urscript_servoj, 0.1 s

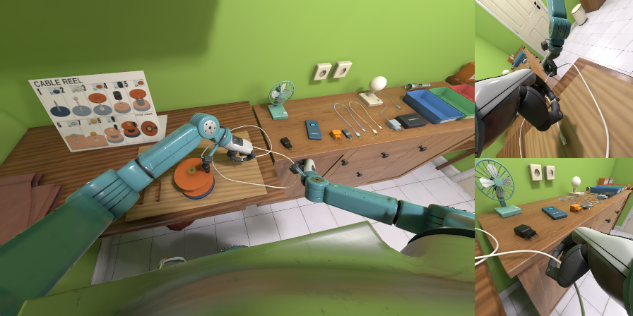R joints 10 52 -51 101 -24 -57 155, 444 -342 793, 60 29 -74, 44 -90 0, 0, tips 17 39 107, 19 51 108, 7 43 72. L joints 56 4 -64 72 71 -63 -47, 446 -101 904, 6 -6 -100, 13 99 -5, 0, tips 18 -36 106, 19 -55 108, 6 -45 63. Torso joints 370. Base. Camera 118 -14 1415, 55 -11 -83, -20 -98 0
servoj([0.1663, 0.9042, -0.8933, 1.7650, -0.4107, -0.9938, 2.7028]) # right
rq_move(255) # right
set_thumb([0.017, 0.039, 0.107]) # right
set_index([0.019, 0.051, 0.108]) # right
set_middle([0.007, 0.043, 0.072]) # right
servoj([0.9719, 0.0663, -1.1230, 1.2548, 1.2391, -1.1015, -0.8177]) # left
rq_move(255) # left
set_thumb([0.018, -0.036, 0.106]) # left
set_index([0.019, -0.055, 0.108]) # left
set_middle([0.006, -0.045, 0.063]) # left
set_torso([0.370])
set_base([0.000, 0.000, 0.0000])

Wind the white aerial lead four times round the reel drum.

servoj([0.1553, 0.9965, -0.8751, 1.8804, -0.3884, -0.9434, 2.6968]) # right
set_thumb([0.018, 0.040, 0.106]) # right
set_index([0.019, 0.050, 0.107]) # right
set_middle([0.006, 0.043, 0.072]) # right
servoj([1.0132, 0.0832, -1.0598, 1.2257, 1.2522, -1.1332, -0.6418]) # left
set_thumb([0.019, -0.048, 0.099]) # left
set_index([0.022, -0.042, 0.099]) # left
